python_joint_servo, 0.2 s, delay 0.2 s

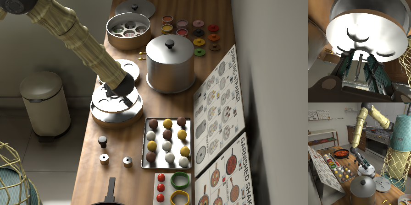R joints 125 15 1 99 45 -51 37, 736 -182 117, -7 71 -71, -100 -9 0, 36. Torso joints 742. Camera 621 -1546 1348, 14 70 -70, 97 -24 -5
arm.servo_j([2.190, 0.266, 0.010, 1.721, 0.790, -0.891, 0.639])
arm.gripper.move(0.036)
torso.move(0.742)

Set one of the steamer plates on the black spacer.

arm.servo_j([2.115, 0.273, 0.024, 1.695, 0.814, -0.860, 0.590])
arm.gripper.move(0.000)
torso.move(0.744)
